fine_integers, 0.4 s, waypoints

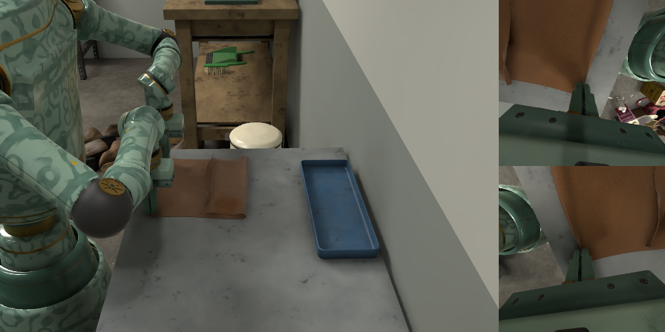R 334 -86 13, -1 1 -100, 100 1 -1, 2. L 330 129 13, 0 0 -100, -100 -2 0, 2. Base. Camera 568 -981 704, -1 84 -54, 100 2 0
33414,-8596,1347,-22027,-22211,-51,225,33009,12888,1330,-22396,22026,-58,226,0,0,0

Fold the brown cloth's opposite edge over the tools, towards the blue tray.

34793,-8723,5055,-22028,-22194,-33,0,34475,12950,5186,-22400,22008,-78,32,10,9,-1
